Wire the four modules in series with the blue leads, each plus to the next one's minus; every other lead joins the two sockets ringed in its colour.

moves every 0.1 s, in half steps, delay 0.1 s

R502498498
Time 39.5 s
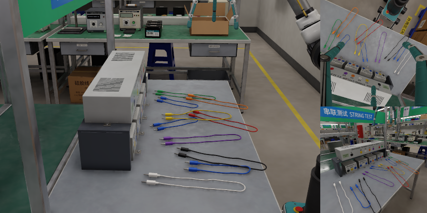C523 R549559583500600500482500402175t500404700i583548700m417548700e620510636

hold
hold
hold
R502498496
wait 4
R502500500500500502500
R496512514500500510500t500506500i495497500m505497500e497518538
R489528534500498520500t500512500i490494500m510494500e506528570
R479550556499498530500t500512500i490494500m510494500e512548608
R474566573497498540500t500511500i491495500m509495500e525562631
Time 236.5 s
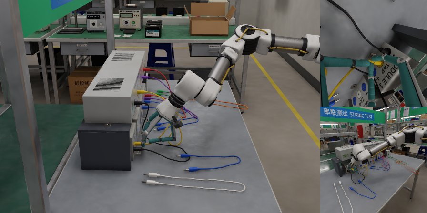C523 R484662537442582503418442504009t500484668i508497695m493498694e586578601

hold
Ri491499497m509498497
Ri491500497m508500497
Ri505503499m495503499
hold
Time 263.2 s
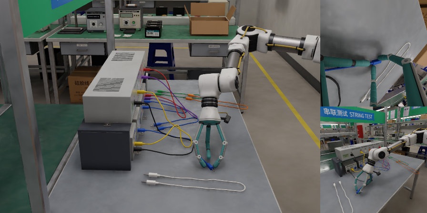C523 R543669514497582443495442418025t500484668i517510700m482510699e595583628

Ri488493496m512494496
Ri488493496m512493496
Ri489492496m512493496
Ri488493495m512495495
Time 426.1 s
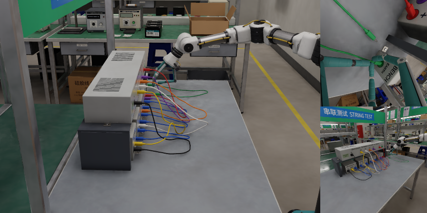C523 R490661698442582502418442503009t500484668i508497695m492498695e622585677

Ri491498496m510499496
Ri491499497
Ri505503499m495503499
hold
Ri506501498m495502498
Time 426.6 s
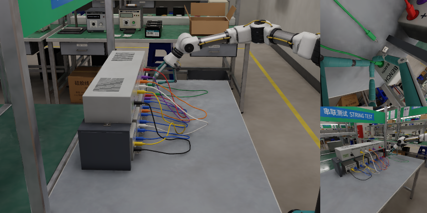C523 R491662698442582502418442503012t500484668i510499694m489500694e623585678

Ri508505501m492505501
Ri506508504m494507504
Ri501507503m499506503
Ri499505502m501504502
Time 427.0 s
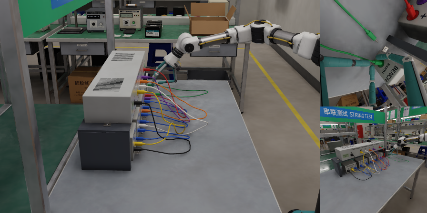C523 R491661698442582502418442503022t500484668i517507697m483508697e623585678

Ri500503502m500502502
Ri501502502
Ri501501502m500501502
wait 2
R515480496e504492502
R525464491500502500500
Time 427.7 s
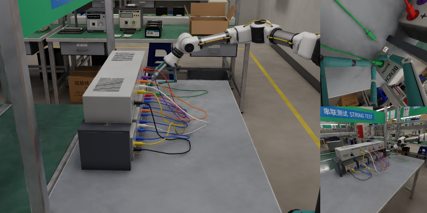C523 R491661698442582502418442503024t500484668i518509699m483510700e623585678

R544444471502508500500
R558440446502518498500
R563450419502528498500
R559464404500534500500
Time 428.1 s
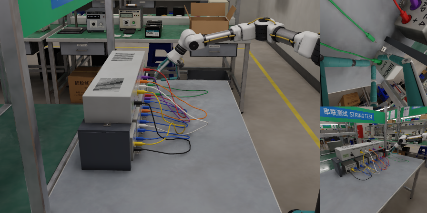C523 R497654694443582505418443507024t500484668i518509699m483510700e632582682

R549478405500530500500
R537488420500522500500
R524492446500514500500
hold
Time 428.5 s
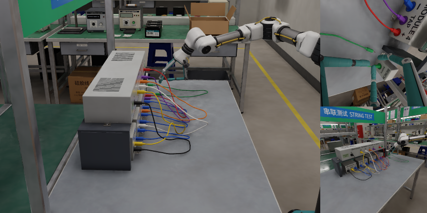C523 R505651680445582515420443520024t500484668i518509699m483510700e636583683

hold
hold
hold
hold
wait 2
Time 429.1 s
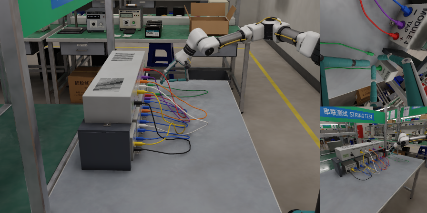C523 R506651679445582515421443521024t500484668i518509699m483510700e637583683

R500498498
hold
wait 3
R492508503
R483524508e479496492
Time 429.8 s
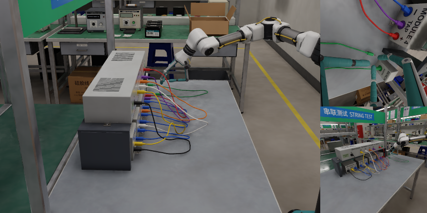C523 R505652679445582515421443521024t500484668i518509699m483510700e636583683

R474548515500500502500
R470568517
R476574513
R487570509
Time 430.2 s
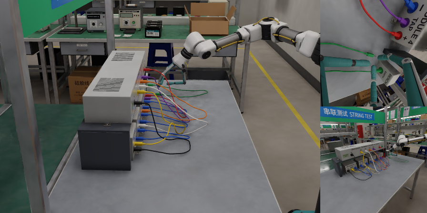C523 R501659682445582515421443521024t500484668i518509699m483510700e632584681

R494554501
R500538500
R502522498
hold
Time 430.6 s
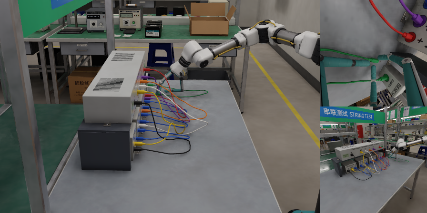C523 R500669683445582515421443521024t500484668i518509699m483510700e630586681

hold
hold
Ri494497501m506497501
Ri488494496m512493496
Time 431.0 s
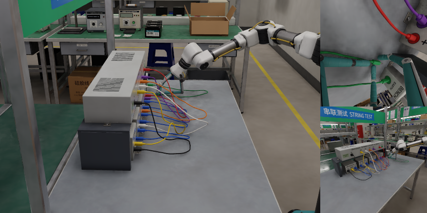C523 R500669682444582515421442521023t500484668i517509700m484509700e630586681

Ri488494496m512493496
Ri488493496m511492496
Ri488495495m511493495
Ri488496495m512494495
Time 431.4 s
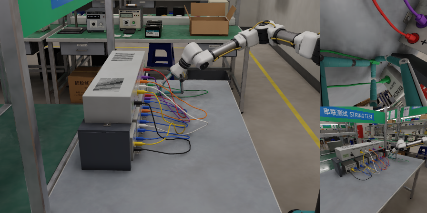C523 R500669682444582515421442521012t500484668i510503698m490504698e630586681

hold
Ri489499496m512497496
Rm510497497
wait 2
R505484494
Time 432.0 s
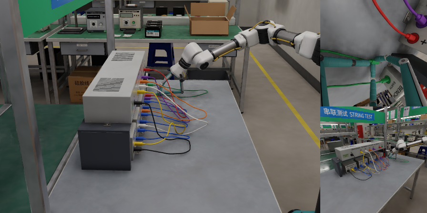C523 R500669682444582515421442521012t500484668i510503697m490504698e630586681

R509466491
R514436485500498500500
R517408476500492500500
R520388464500486500500i490499497e525470509
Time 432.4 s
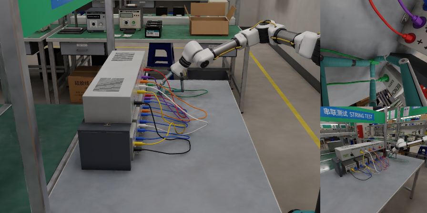C523 R501662681444582515421442520012t500484668i509502696m489503698e632585682

R520374450498482498500e525468507
R519366438498478498500e520464504
R516366427500476498500e512468501
R507368420500476498500e497462494
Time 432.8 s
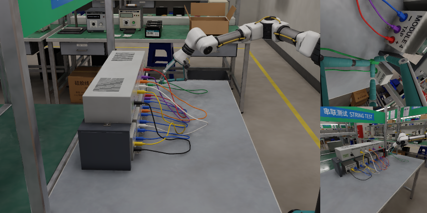C523 R503645674443582509419443514012t500484668i509502696m489503698e636580683

R495376419500478498500e483460490
R478394425
R467422438
R461450455500496500500
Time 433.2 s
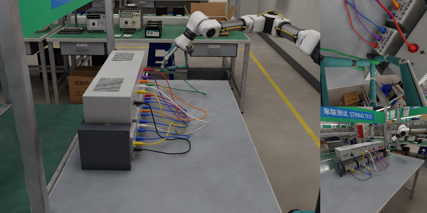C523 R502627662443582503418443505012t500484668i509502696m489503698e632573681

R463470470
hold
R487492490
hold
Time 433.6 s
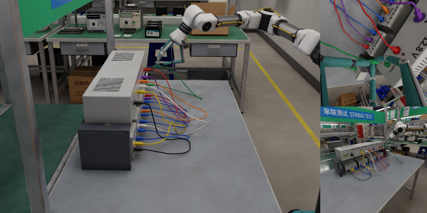C523 R497623657443582502418443504012t500484668i509502696m489503698e627571678

hold
hold
hold
R492496497500502500500
R482496496
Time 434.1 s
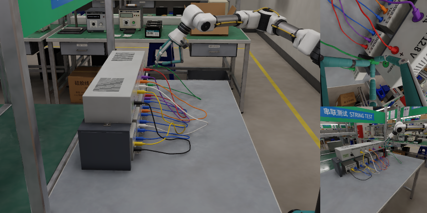C523 R496622657443582502418443504012t500484668i509502696m489503698e627571678

R474496495500504498500
R472496495
R476496497
R480498498
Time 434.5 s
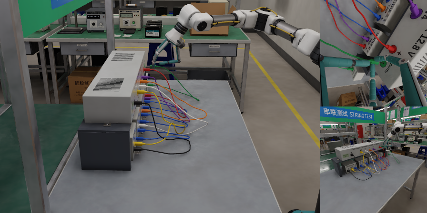C523 R492622657444583503417444505012t500484668i509502696m489503698e623570675

R484498498
R484496498
hold
R494496497
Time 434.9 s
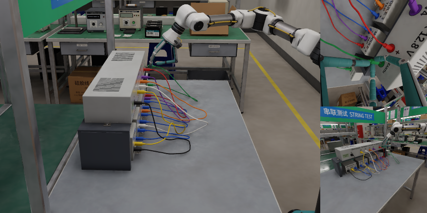C523 R489623657444583503417444505012t500484668i509502696m489502698e620570674

hold
hold
hold
Ri484495494m516496494
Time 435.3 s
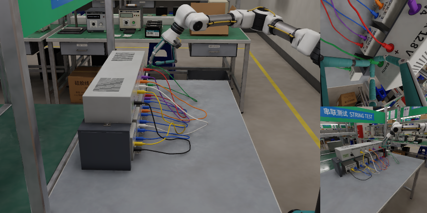C523 R489623657444583503417444505011t500484668i509501696m489501698e620570674

Ri478492490m523492490
Ri478493490m523493490
Ri479495491
Ri479498492m523497491
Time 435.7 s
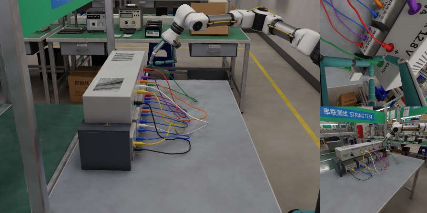C523 R489623657444583503418444505011t500484668i508498695m489499697e620570674

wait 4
R496494498
R490492497
R480490496
R474490497
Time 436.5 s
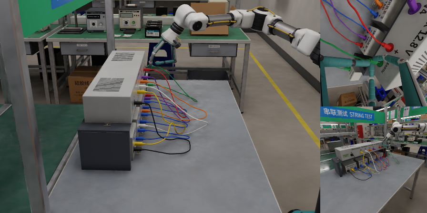C523 R487622657444583503417444505011t500484668i508497695m489498697e619569673

R466490498
R466492498
R472492497e476494481
hold
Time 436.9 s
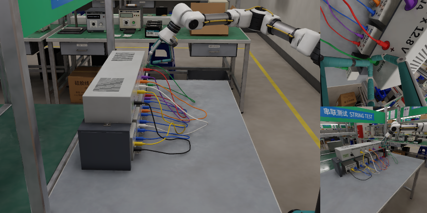C523 R484621657444583503417444506015t500484668i508490693m490491695e615569670

R486496496
hold
hold
R489496495
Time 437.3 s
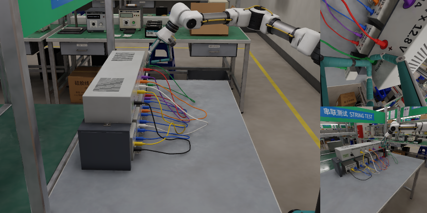C523 R483621657444583503417444505016t500484668i508490693m489491695e614568670

hold
R489494495500500504500
R488494497
R490496499
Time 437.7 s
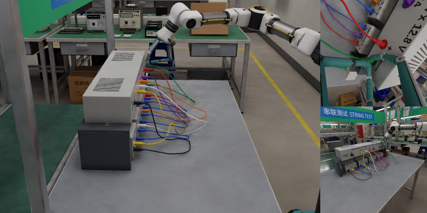C523 R482621657444583503417444506016t500484668i508490693m489490694e614568670

R492498501
R492498499
R492500497
hold
R492498497
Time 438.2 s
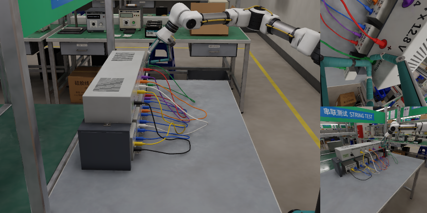C523 R482621657444583503418444506016t500484668i508489693m490490694e614568670

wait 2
R502500496
R513502495
R515502496
hold
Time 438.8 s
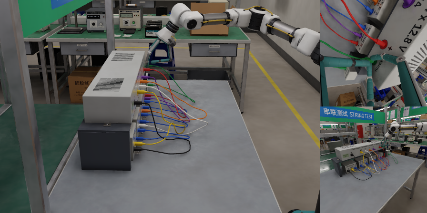C523 R483621657443582503418443506013t500484668i508493694m489494696e615569671

hold
hold
hold
Ri514508501m489506499
Ri513507500m491505497
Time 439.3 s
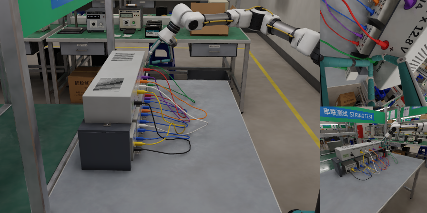C523 R484621657443582503418443506013t500484668i509496694m489496696e616569671

Ri513507500m491505497
Ri510507502m492507501
Ri501506504m498507505
Ri495507504m502506504
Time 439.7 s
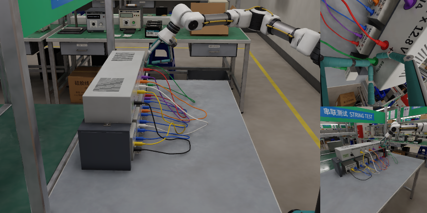C523 R484621657443582503418443506029t500484668i523504696m478505696e616569671

Ri487508504m504503504
Ri484512503m507505504
Ri488514503m508506504
Ri497517502m507509502
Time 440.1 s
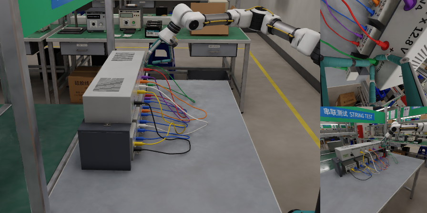C523 R485621657443582503418443505018t500484668i510505699m483506700e617569672

Ri507519501m504510500
Ri508515499m498511498
Ri508511498m494510497
hold
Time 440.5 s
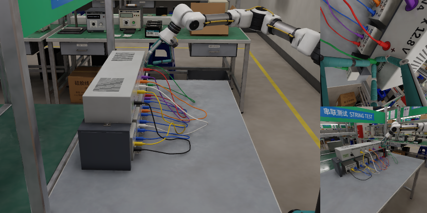C523 R485622657444583503418444506018t500484668i512508696m488509697e617569672

R496492496i510500503m491499502
R514496498502498502500i510496503m492495503
R534504498i510495502m493493502
R548510501502496502500i507499502m497496502
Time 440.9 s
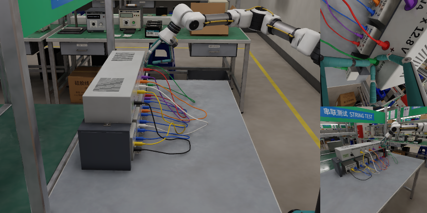C523 R486622657443582503418443505027t500484668i522504698m478504699e618569673

R550508502i499504502m502503501
R534504500i495506501m504506501
Ri494504500m505505500
R508498497i496502500m503503500
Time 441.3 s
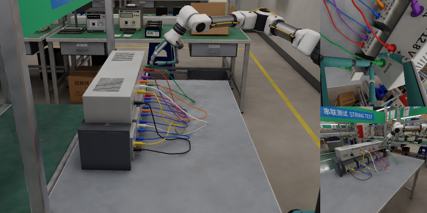C523 R491623658442582503419442504027t500484668i520509700m481508700e624572676

hold
Ri499500500
Ri496498500m504498500
Ri488493496m512493496
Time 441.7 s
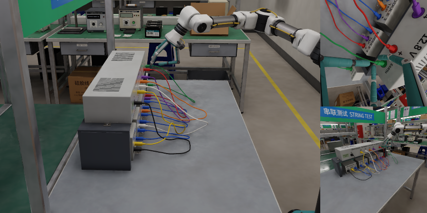C523 R492623658442582503418442503024t500484668i517510700m483510700e624572676

Ri488493496m512493496
Ri488493496m512493496
Ri488494495m511494495
Ri488495495m511494495
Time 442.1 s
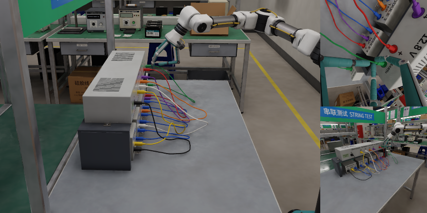C523 R492623657442582503418442503008t500484668i508502697m493502696e624572676

Ri489497495m511496495
Ri490498496
Rm510497496
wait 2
R496494498
R490492497
R480490496
R474490495
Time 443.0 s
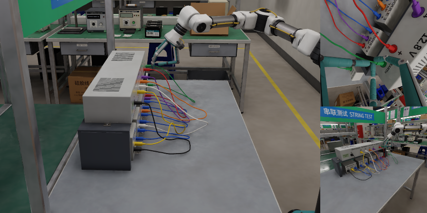C523 R491623658442582503418442504007t500484668i508500696m494500696e622571676

R468488496
R464488498i491505499m509503498
R458488497i495507500m508507499
R456488497i496511502m503510502
